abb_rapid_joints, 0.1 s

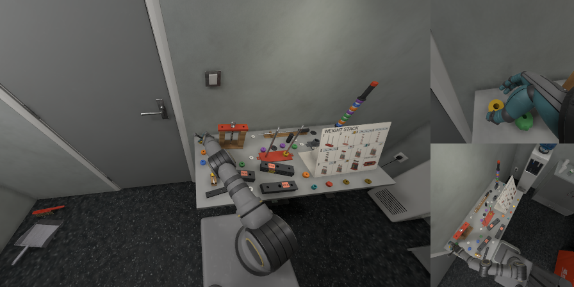R joints -23 82 -21 48 49 2 29, 731 166 43, 36 51 -78, 82 -57 0, 52, tips 12 7 105, 17 71 106, 3 72 105. Torso joints 580. Base. Camera 18 150 790, 66 -8 -75, -12 -99 0
MoveAbsJ [-22.7,82.3,-20.5,48.2,48.9,1.9,29.3], vmax, fine, tool0;
g_MoveTo 51.8;
Set_thumb [12.2,6.9,104.5];
Set_index [17.4,71.2,105.7];
Set_middle [3.3,71.5,105.0];
Set_torso [580.2];
Set_base [0.0,0.0,0.0];

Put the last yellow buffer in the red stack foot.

MoveAbsJ [-21.4,84.8,-19.5,44.5,48.6,2.1,28.5], vmax, fine, tool0;
g_MoveTo 52.1;
Set_thumb [12.3,7.0,104.5];
Set_index [17.4,71.4,105.7];
Set_middle [3.3,71.7,105.1];
